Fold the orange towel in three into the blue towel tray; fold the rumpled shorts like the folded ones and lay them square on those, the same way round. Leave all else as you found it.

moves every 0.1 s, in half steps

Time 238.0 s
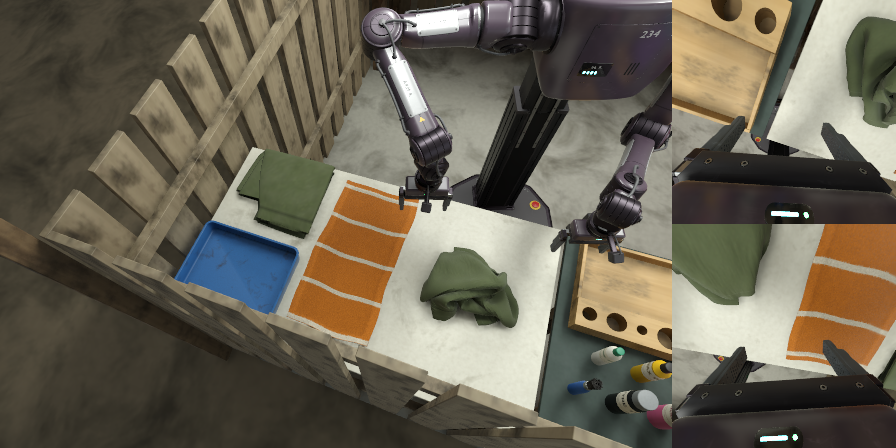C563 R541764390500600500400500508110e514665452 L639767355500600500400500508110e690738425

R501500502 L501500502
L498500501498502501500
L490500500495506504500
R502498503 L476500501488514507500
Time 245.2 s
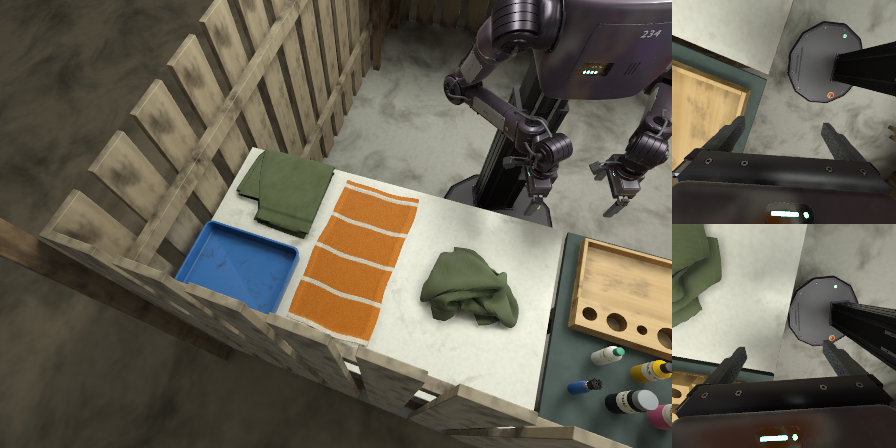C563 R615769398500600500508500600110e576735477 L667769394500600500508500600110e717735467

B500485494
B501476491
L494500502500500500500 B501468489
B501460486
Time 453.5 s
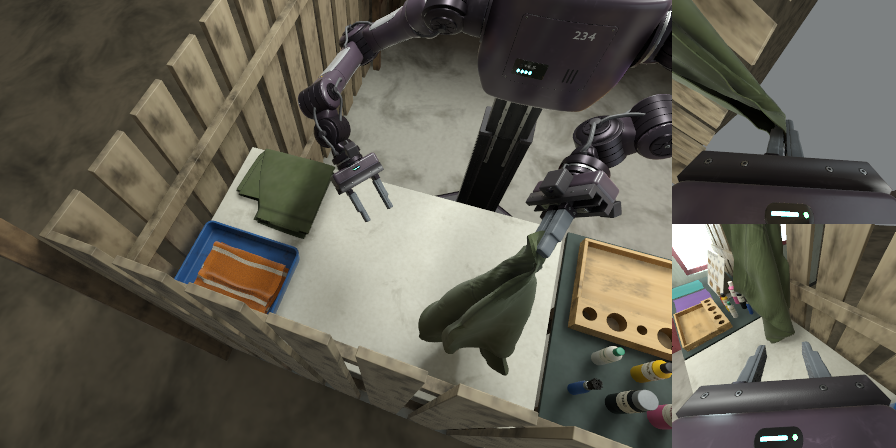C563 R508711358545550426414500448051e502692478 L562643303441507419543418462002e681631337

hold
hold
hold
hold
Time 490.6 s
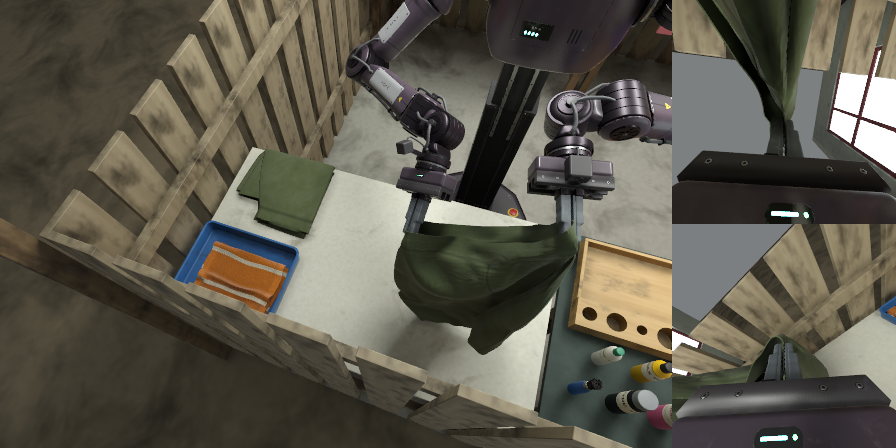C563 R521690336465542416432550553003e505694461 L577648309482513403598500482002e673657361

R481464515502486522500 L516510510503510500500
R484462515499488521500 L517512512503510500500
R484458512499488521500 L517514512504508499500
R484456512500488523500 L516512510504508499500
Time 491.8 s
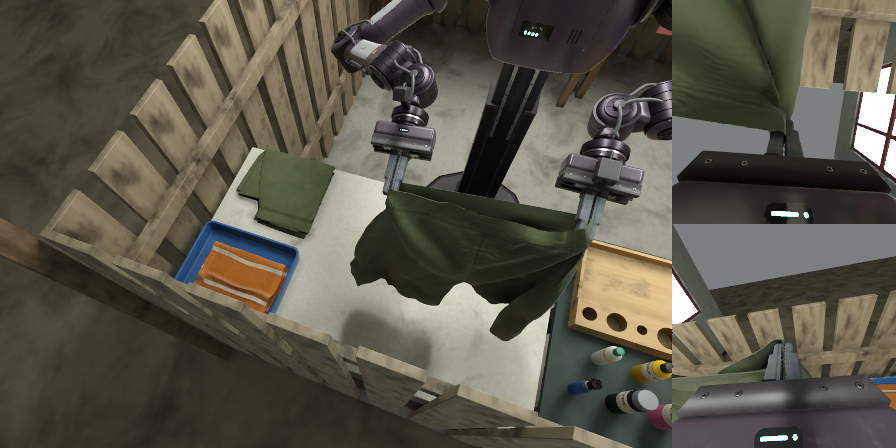C563 R511662343470527408406506533003e497685467 L586657314463523410592500462002e691666368

R493472508498496514490 L512508506
R497490505 L508502501
R495498504
hold
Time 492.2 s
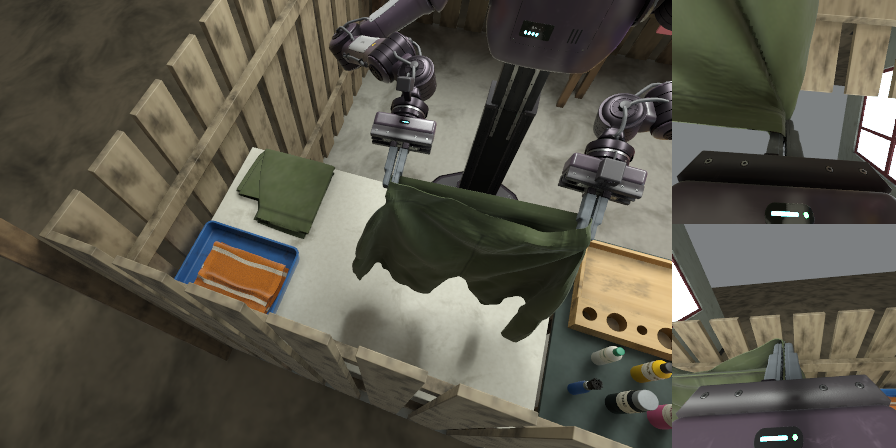C563 R511659344471524408405500530003e496684467 L587659315460524411591500459002e693667369

hold
hold
hold
hold
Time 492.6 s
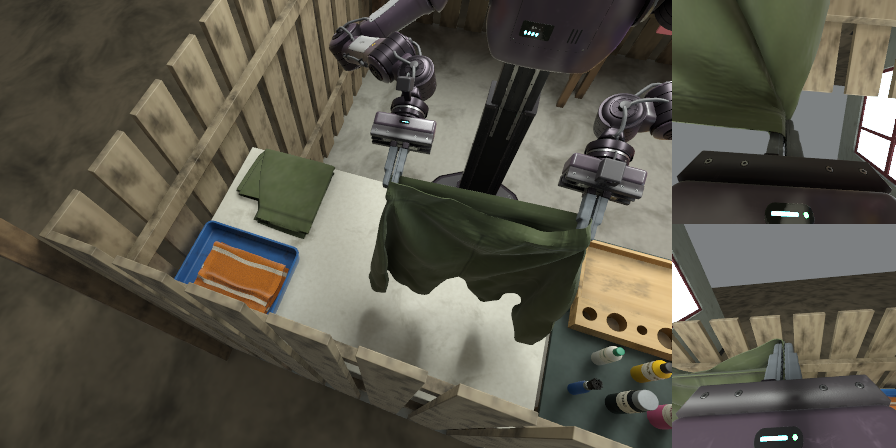C563 R511659344471524408405501530003e496684467 L587659315460524411591500459002e693667369

hold
hold
hold
hold
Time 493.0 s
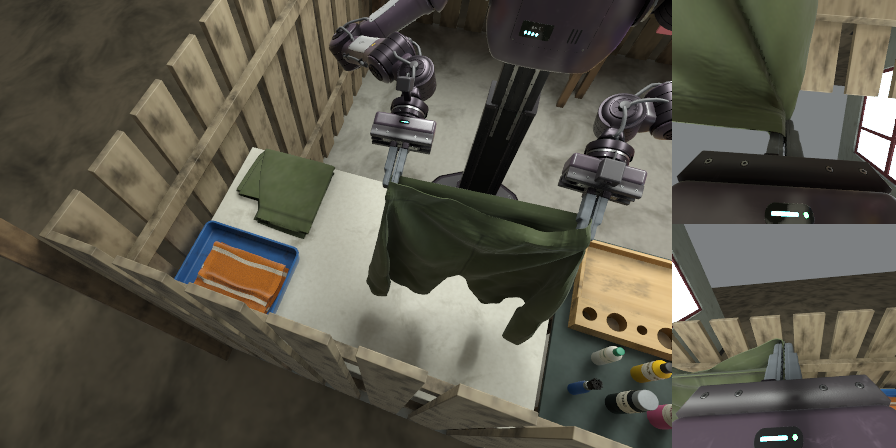C563 R511659344471524407405501530003e496684467 L587659315460524411591500459002e693667369

hold
hold
hold
hold
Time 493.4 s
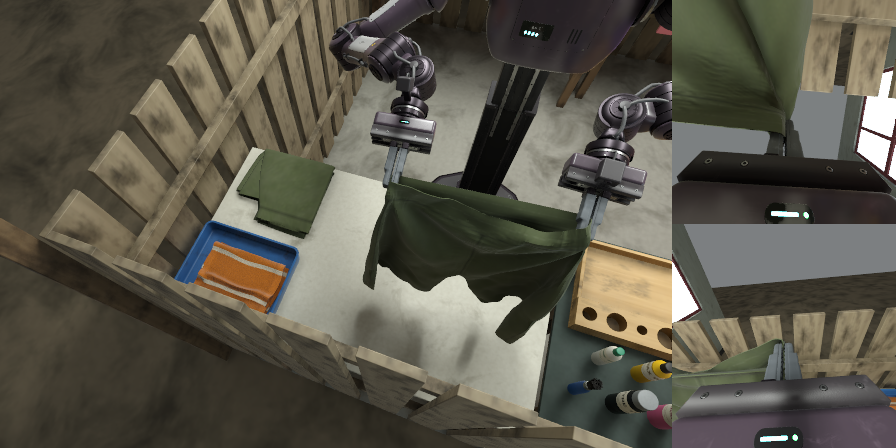C563 R511659344471524408405501530003e496684467 L587659315460524411591500459002e693667369

hold
hold
hold
hold
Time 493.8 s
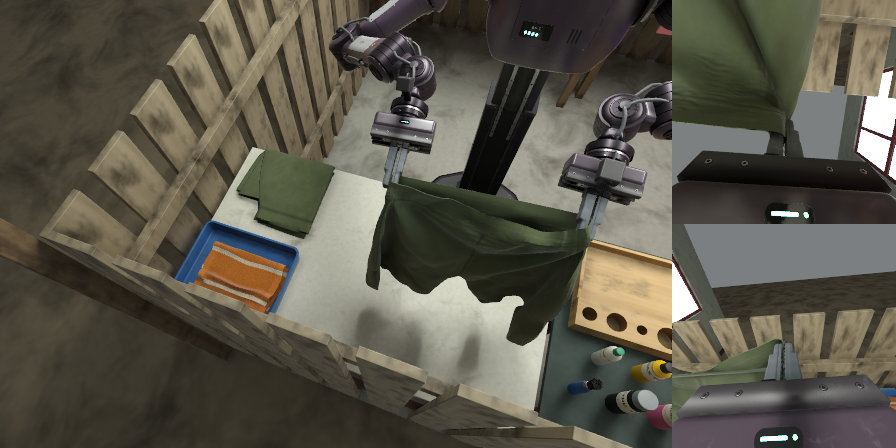C563 R511659344471524407405501530003e496684467 L587659315460524411591500459002e693667369

hold
hold
hold
hold
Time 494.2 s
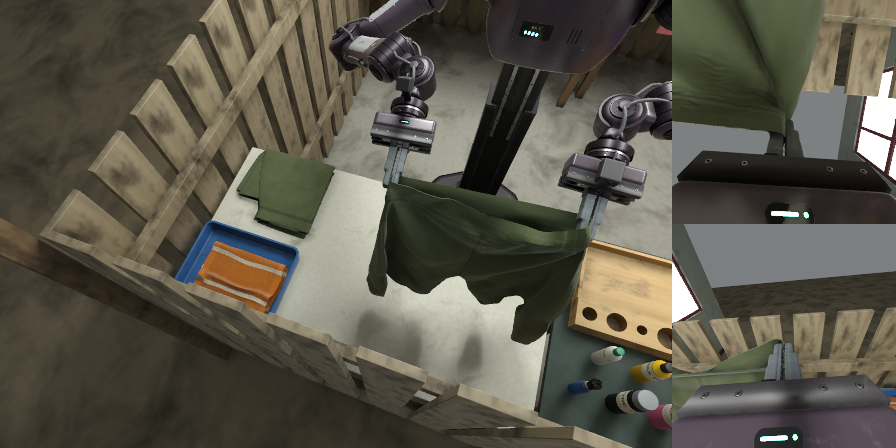C563 R511659344471524407405501530003e496684467 L587659315460524411591500459002e693667369

hold
hold
B496499500
B488497500
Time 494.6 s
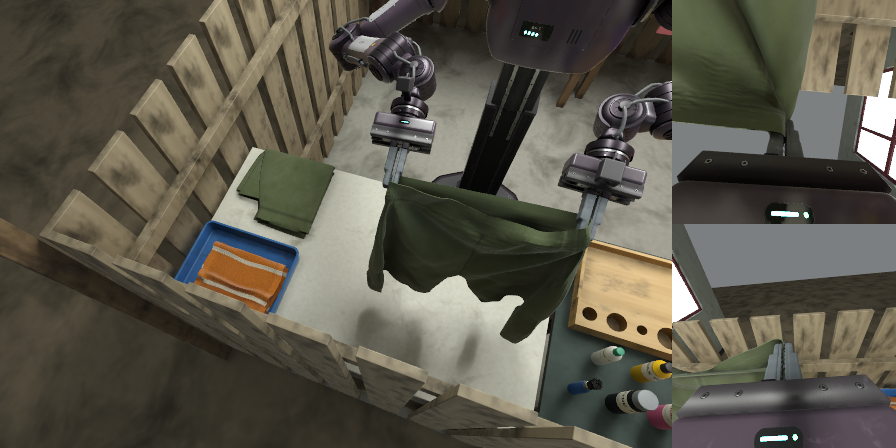C563 R511659344471524408405500530003e496684467 L587659315460524411591500459002e693667369

B478494499
L507494509 B469492499
B461491499
B455489499
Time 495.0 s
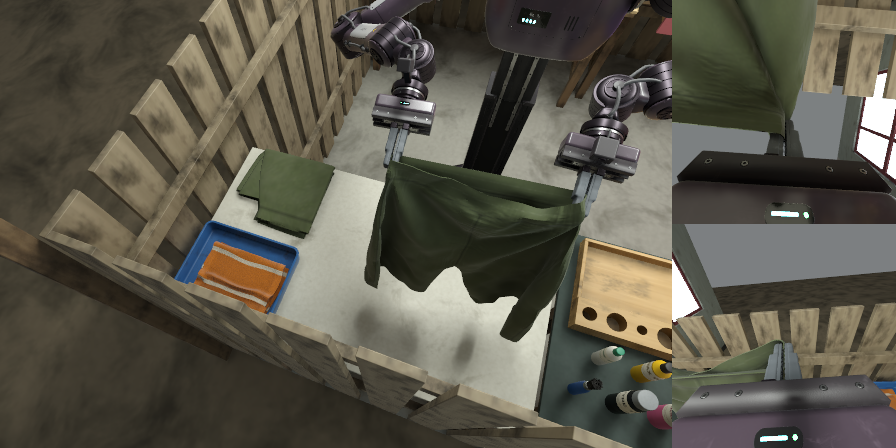C563 R513659358470524408405500531003e497684480 L588659328460524412591500459002e695667382

B449487499
B444486499
B439485499
B436484499
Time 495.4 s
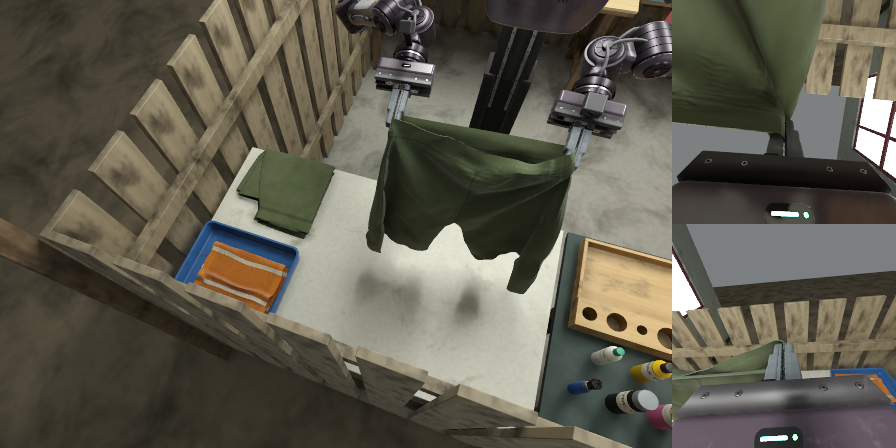C563 R515659383470524408405500531003e500684506 L591659353460524412591500459002e697667407

B434483498
B434483498
B434483499
B436484499
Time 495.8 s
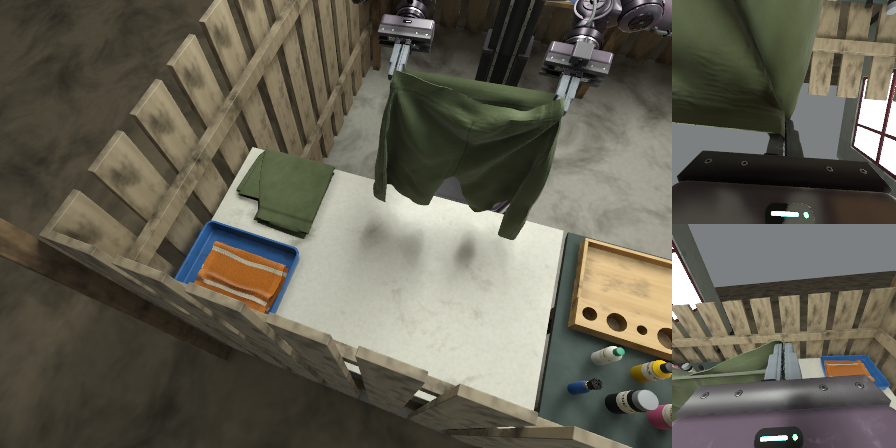C563 R518658414470524408405501531003e504684536 L594659384460524412591500458002e700667437

B439485498
B443486498
B447487499
B454488499
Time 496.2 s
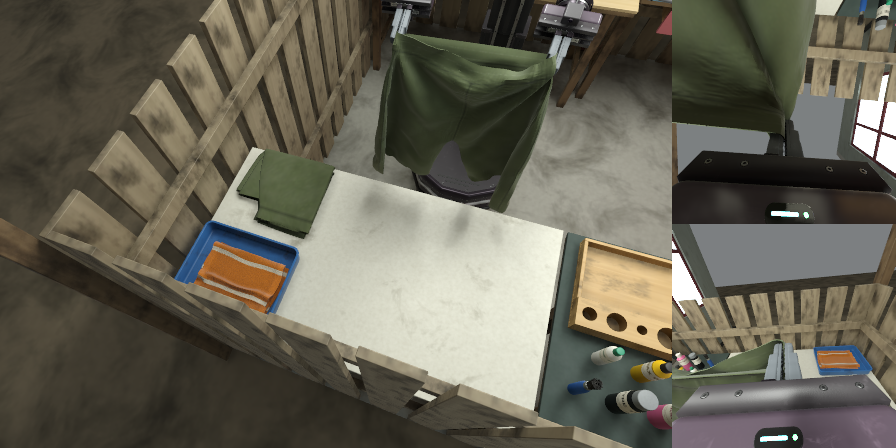C563 R521658441469524408405501532003e507684563 L597659410459524412591500458002e703667462

B461490499
B468492499
B476494500
B485496500
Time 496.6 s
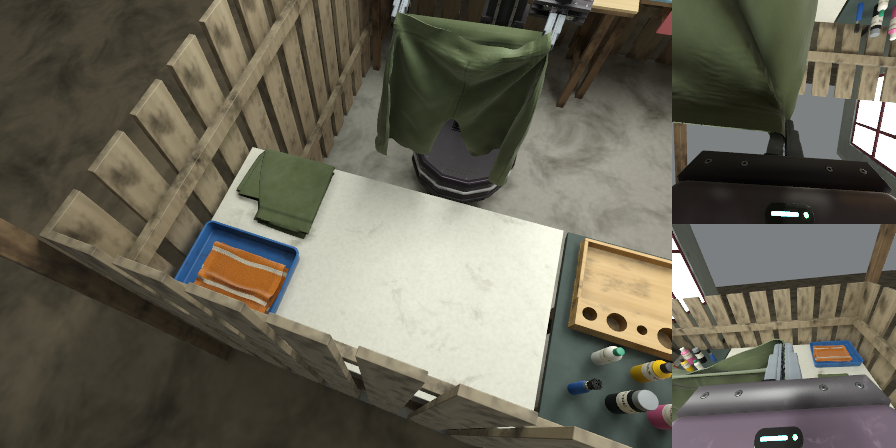C563 R523658456469524408405501532003e509684578 L598659426459524412591500458002e705666477

hold
hold
hold
hold
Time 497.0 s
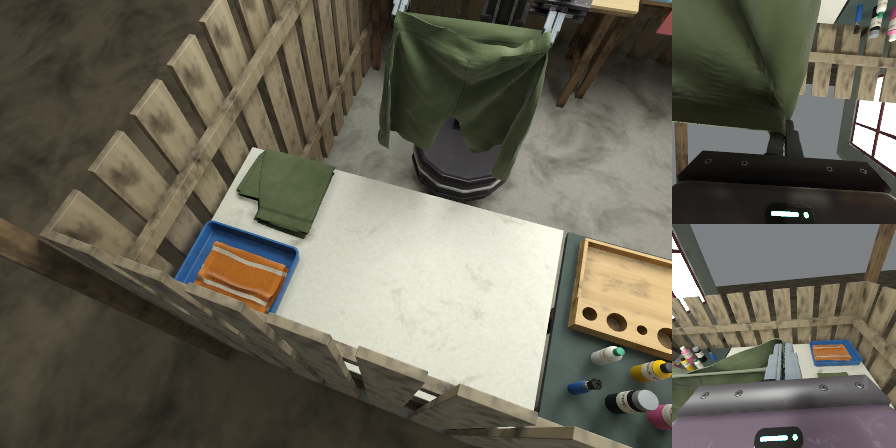C563 R523659456469524408405501532003e509684580 L598659426459525412591500458002e705666479

hold
hold
hold
hold
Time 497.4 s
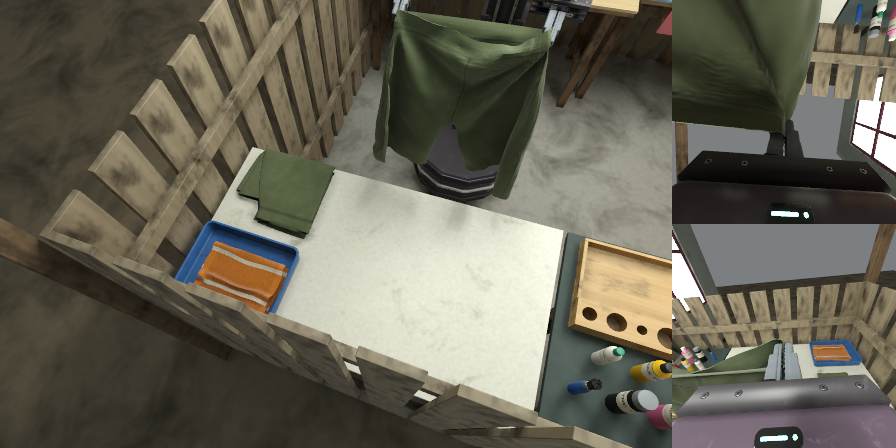C563 R523658457469524408405501532003e509684580 L598659427459524412591500458002e705667479

hold
hold
R502498503500500500500 L502498503500500500500
hold
